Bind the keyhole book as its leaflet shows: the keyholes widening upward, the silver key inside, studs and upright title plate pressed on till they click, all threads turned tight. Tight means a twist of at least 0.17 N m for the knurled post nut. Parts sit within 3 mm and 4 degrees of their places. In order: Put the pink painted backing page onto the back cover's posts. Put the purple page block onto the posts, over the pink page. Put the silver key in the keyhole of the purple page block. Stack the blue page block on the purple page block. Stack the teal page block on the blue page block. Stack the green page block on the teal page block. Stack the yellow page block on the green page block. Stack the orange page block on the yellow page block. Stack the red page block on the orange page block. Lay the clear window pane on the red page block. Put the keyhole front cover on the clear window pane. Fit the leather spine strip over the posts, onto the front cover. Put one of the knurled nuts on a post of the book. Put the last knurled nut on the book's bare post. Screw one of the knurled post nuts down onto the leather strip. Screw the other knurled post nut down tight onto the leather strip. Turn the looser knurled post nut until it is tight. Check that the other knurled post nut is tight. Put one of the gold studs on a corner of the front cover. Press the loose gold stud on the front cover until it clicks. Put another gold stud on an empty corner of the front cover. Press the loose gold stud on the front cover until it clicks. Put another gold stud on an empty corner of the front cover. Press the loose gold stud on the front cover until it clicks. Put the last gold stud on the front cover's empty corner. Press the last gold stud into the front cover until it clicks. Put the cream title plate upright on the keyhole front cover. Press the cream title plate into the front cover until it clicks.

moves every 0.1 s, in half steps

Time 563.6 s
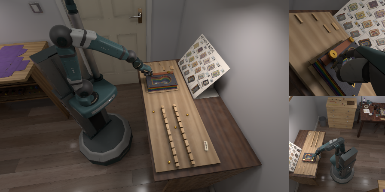C550 R498680440491600497594509534000t533578594i527607622m505540564e406580403

R486500499500498500500
R486500505
R487500511500496502500
R488500516500494502500i501501500
R490500516
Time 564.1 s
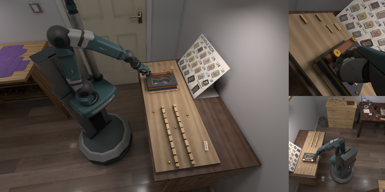C550 R495680441491600497593510535000t533578594i524609622m505540564e403580402

R493500513500496500500i503501500
Ri505502499
hold
Ri506504498
Ri507505498
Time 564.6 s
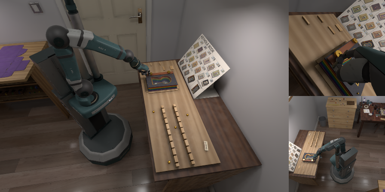C550 R494680442491600497593510536000t533578594i526606623m505540564e403580402

R501500506i507506498
R501500515500496500500i505506497
R501500521500494500500i504507497
R502500525500494500500
R507500524500494500500i503510496
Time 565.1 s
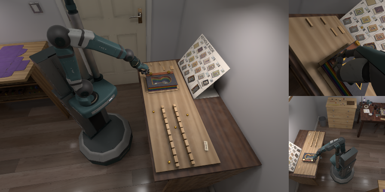C550 R494680445491599496591510539000t533578594i532607622m505540564e404580402

R510500517i500509497
R511500513i497501500
R512498509i496497502
R514500503i497495502
R515500495500502500500
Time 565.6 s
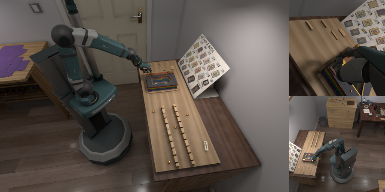C550 R497680448491599496591510541000t533578594i529611621m505540564e408581404

R514500491500504500500i499499500
R511500486500506500500
R511500480500506498500i498499500
R508500475500506498500i497498501
R504500474500506500500
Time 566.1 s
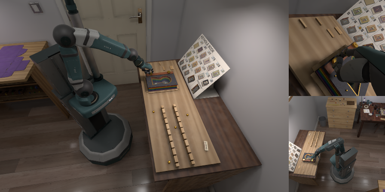C550 R500680445491600496592510537000t533578594i531613620m505540564e409581404

R498500475500506500500i496496502
R493500476500506500500i497494502
R491500479i498493503
R489500487
R487500493i501500500
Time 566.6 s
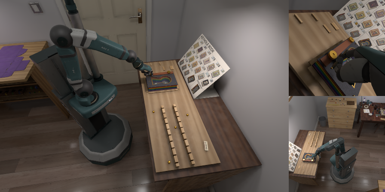C550 R499680440491600497594509534000t533578594i527607622m505540564e406580403

R484500496i502502499
R485500503500498500500
R486500509500496500500
R487500513500496502500i501501500
R488500516500494502500
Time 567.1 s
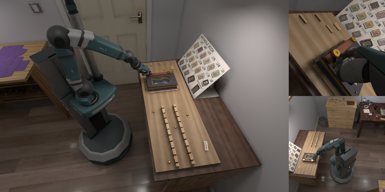C550 R495680441491600497593510535000t533578594i525610621m505540564e403580402

R492500515i503500500
hold
R500500508500498500500i504503499
Ri505504498
Ri506505498
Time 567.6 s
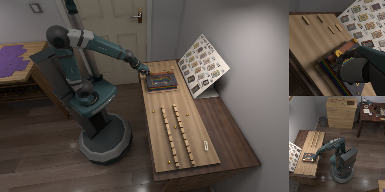C550 R494680442491600497593510536000t533578594i525606623m505540564e403580402

Ri506505498
R500500510i507507497
R498500518500496500500
R501500523500494500500i505508496
R504500526500494500500i504509496
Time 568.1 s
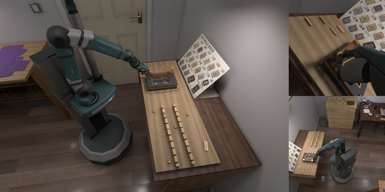C550 R494680444491599496592510538000t533578594i530604623m505540564e404580402

R509500525500494500500i503510496
R512500519i502509497
R512498511i497499501
R513500505i496496502
R514500501
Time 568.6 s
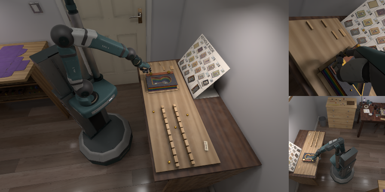C550 R497680448491599496591510540000t533578594i531612620m505540564e407580404

R514500495500502498500i498498501
R513500489500504498500
R512500484500506500500
R511500480500506500500i497499500
R506500475500506500500
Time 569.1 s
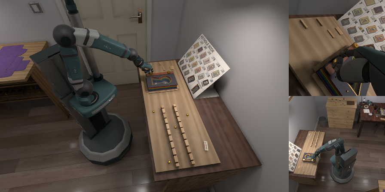C550 R500680446491600496592510538000t533578594i531612620m505540564e409581404

R500500475500506500500i497496502
R496500474500506502500i496496502
R493500478500506500500i498495502
R490502483i499493503
R488500489i501497501
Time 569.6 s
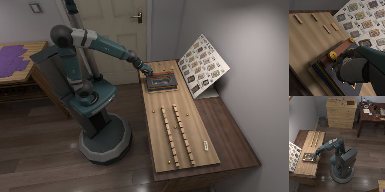C550 R499680441491600497594509533000t533578594i527609622m505540564e406580403

R487500493i502500500
R486500499500498502500i501502499
R485500505i501502499
R486500509500496500500
R488500516500494500500
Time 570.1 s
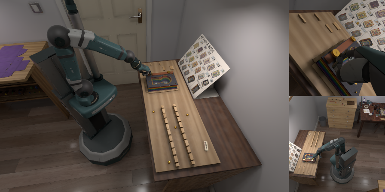C550 R496680440491600497593510535000t533578594i527610621m505540564e404580402

R490500518500494500500
Ri503500500
Ri507500500
Ri508500500
Ri509500500
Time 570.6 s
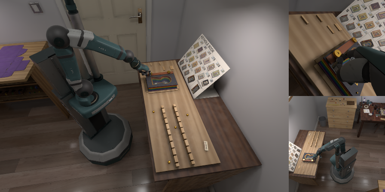C550 R495680441491600497593510536000t533578594i523610621m505540564e403580402

R496500516i510501500
R494500523500492500500i510501500
R495500530i510502499
R500502535498490501500i509503499
R507500530i507507497
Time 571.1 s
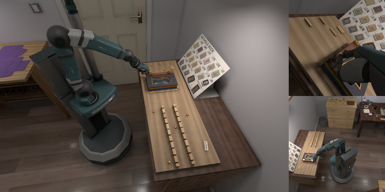C550 R494680445491600496592510539000t533578594i532605623m505540564e404580402

R509500521500496500500i503507497
R509500513i497502499
R511500507i494500500
R514500501
R515500495500502500500
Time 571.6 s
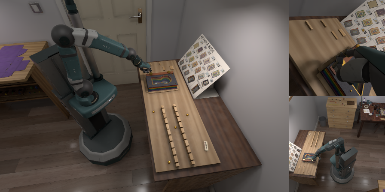C550 R497680448491599496591510540000t533578594i530610621m505540564e408581404

R513500491500504500500i499499500
R512500484500506500500
R511500478500506500500i497500500
R508500475500506500500
R503500472500508500500
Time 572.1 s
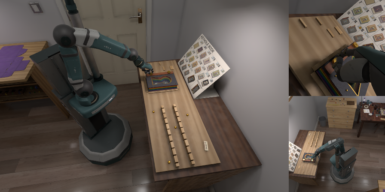C550 R500680445491599496592510537000t533578594i532614619m505540564e409581404

R496500472i495497502
R493500476500506500500i496493503
R490500481i498494503
R488500489i499495502
R485500492i501499500
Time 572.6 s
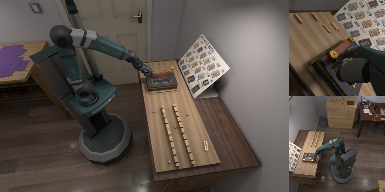C550 R498680440491600497594510533000t533578594i526609622m505540564e406580403

R486500499500498500500i502501499
R485500505
R486500509500496500500
R488500516500494500500i502500500
R490500516
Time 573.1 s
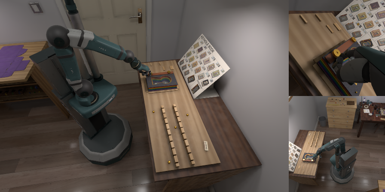C550 R495680441491600497593509535000t533578594i524610621m505540564e403580402

R493500513i506500500
hold
Ri508500501
Ri509499501
R496500507
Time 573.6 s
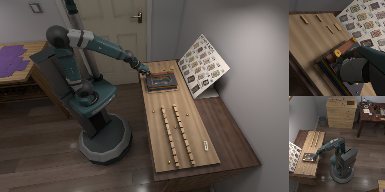C550 R495680441491600497593509535000t533578594i524610622m505540564e403580402

R498500500498498500500i510498500
R497492493500500500500i508499500
R497480493500502500500i507499499
R497468495i502500499
R501464496i497501499
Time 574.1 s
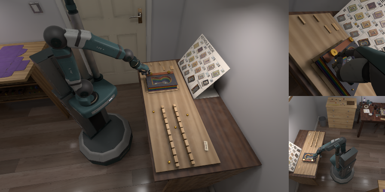C550 R494676439491600497594509534000t533578594i534608621m505540564e400580401

R500470498i495501500
R500484500500500502500i496501500
hold
hold
hold
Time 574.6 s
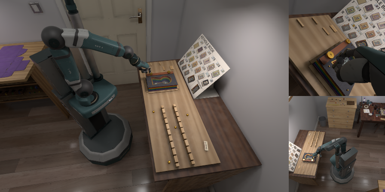C550 R494672439491599497594510534000t533578594i529610621m505540564e398580400

Rt500499502
Rt499487515i499499501m500499510
Rt494461529i497498502m500507536
Rt490434529i496496503m500536556
Rt487433515i496496502m499559547
Rt487447500i498497501m500551523
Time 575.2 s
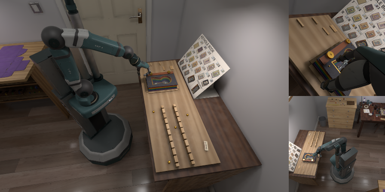C550 R494672439491599497594510534057t524517628i525607624m504571621e398580400

Rt491471495m502531503
Rm501516499
hold
hold
R510502511499494498500t500503501i500496501m501495500
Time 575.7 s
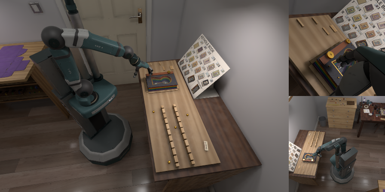C550 R494672439491599497594510534096t515488623i524605624m506606625e398580400

R522504522497488493500t500511501i500484501m501487500
R537504534494482490500t500511501i500484501m500487500
R546504542493476486500t500512500i500488500m500487500
R549506546493474486500t500511500i500488500m500488500
R545506546493476486500t500512500i500488500m500488500
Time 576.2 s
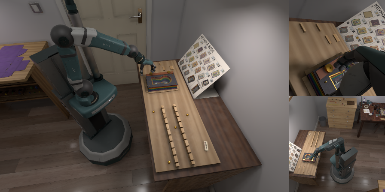C550 R505673447501600491587504549067t515504625i524585625m507587625e408581404

R536504537495482486500t500512500i500488500m500488500
R524502528498486491500t500511500i500489500m500488500
R510500517499492496500t500510500i500495500m500494500
R503500505500498498500t500509500i500496500m500495500
Rt500500499m500499500
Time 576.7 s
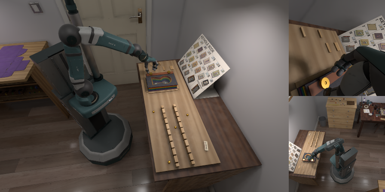C550 R511674453508599488581500558036t515521625i524571625m506573625e414581407

R498500500t501504499i500495499m500495499
Rt500501500i500499500m500499500
Rt500506500i500499500m500499500
R500508500t500501501i500502501
R500520500i500501500
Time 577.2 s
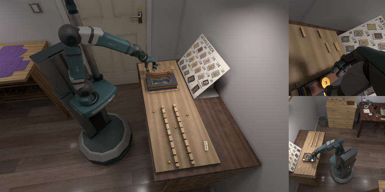C550 R511674453509599488581500558030t515525624i524568625m506570625e414581407

R500526500t500499500
R500522500
R500518500
R500516500
R500512500
